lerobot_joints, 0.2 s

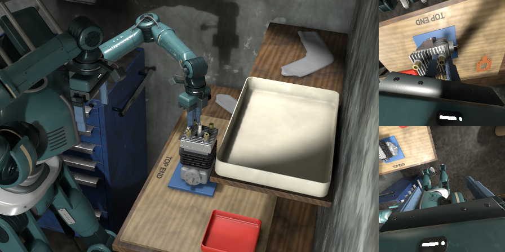R joints 164 32 -117 89 -31 110 -127, 311 -167 527, 0 0 -100, 0 -100 0, 110. L joints 119 58 -114 106 -76 87 18, 442 285 219, 1 0 -100, 44 90 0, 22. Torso joints 422. Base. Camera 799 -1071 1240, -21 77 -60, 96 29 3
{"right_j1.pos": 163.8, "right_j2.pos": 32.2, "right_j3.pos": -116.9, "right_j4.pos": 88.9, "right_j5.pos": -30.8, "right_j6.pos": 110.1, "right_j7.pos": -127.5, "right_grip.pos": 100, "left_j1.pos": 118.7, "left_j2.pos": 57.8, "left_j3.pos": -113.6, "left_j4.pos": 105.6, "left_j5.pos": -75.6, "left_j6.pos": 86.8, "left_j7.pos": 18.3, "left_grip.pos": 20, "t1.pos": 421.9, "forward.pos": 0.0, "left.pos": 0.0, "turn_left.pos": 0.0}

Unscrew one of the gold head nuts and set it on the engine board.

{"right_j1.pos": 163.8, "right_j2.pos": 32.1, "right_j3.pos": -116.9, "right_j4.pos": 88.6, "right_j5.pos": -30.8, "right_j6.pos": 110.4, "right_j7.pos": -127.6, "right_grip.pos": 100, "left_j1.pos": 118.5, "left_j2.pos": 57.8, "left_j3.pos": -113.1, "left_j4.pos": 105.5, "left_j5.pos": -75.5, "left_j6.pos": 87.1, "left_j7.pos": -9.7, "left_grip.pos": 20, "t1.pos": 420.7, "forward.pos": 0.0, "left.pos": -0.1, "turn_left.pos": 0.0}
